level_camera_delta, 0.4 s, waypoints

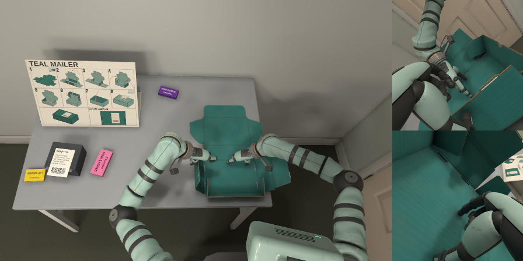R 265 1181 484, 1 100 0, -100 1 5, 46, tips 12 0 104, 13 81 104, 5 36 62. L 107 1065 435, 19 98 3, -98 19 -10, 29, tips 13 -11 91, 13 -68 91, 5 -37 62. Base. Camera 1974, 6 88 48, 100 -7 0

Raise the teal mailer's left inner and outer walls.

R503512500500500503485t500504500i500496501m501500500 L568505505499500502499t500500500i500501500m500500500 B500500500
